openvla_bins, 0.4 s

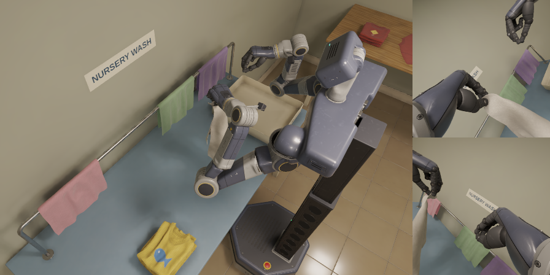R 171 -297 1292, -56 59 58, -83 -45 -34, 0, tips 15 41 124, 23 50 125, 6 50 125, -10 41 60, -21 41 55. L 37 -148 1172, -36 16 92, 23 97 -8, 0, tips 15 -35 125, 24 -49 125, 8 -49 126, -10 -43 56, -22 -42 51. Base. Camera 2218, 3 -61 -79

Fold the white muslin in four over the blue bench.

128 124 124 128 128 128 0 128 128 128 128 128 128 128 128 128 128 128 128 128 128 128 129 125 124 128 128 128 0 128 128 128 128 128 128 128 128 128 128 128 128 128 128 128 128 128 128
